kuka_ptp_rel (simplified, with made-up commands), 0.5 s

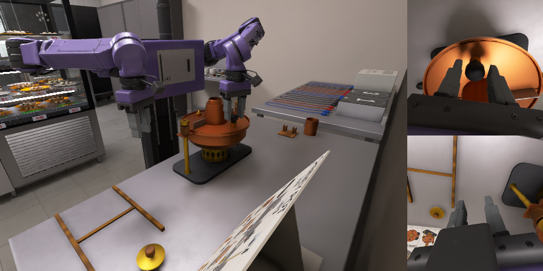R joints 129 77 56 118 -46 -110 -133, 430 -340 222, 0 0 -100, -45 89 0, 32. L joints 113 6 67 78 90 93 21, 508 -32 214, -1 1 -100, -27 -96 -1, 42. Torso joints 726. Base. Camera 970 -562 455, -70 59 -41, 65 76 -2

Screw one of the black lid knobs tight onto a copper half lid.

L: PTP_REL {A1 -0.21, A2 0.09, A3 0.36, A4 -0.09, A5 -0.40, A6 0.36, A7 54.84}
